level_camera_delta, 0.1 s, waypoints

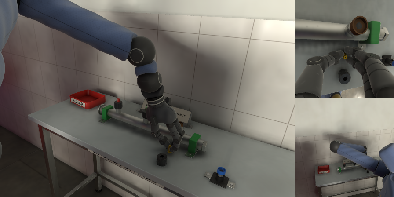R 100 459 647, 33 94 5, 80 -25 -55, 2, tips 0 -14 177, 15 7 176, -15 13 178. Base. Camera 1293, 1 40 92, 100 -4 0

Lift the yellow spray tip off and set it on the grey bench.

R501502500500500500499t500505498i500501501m500494498 B500500500
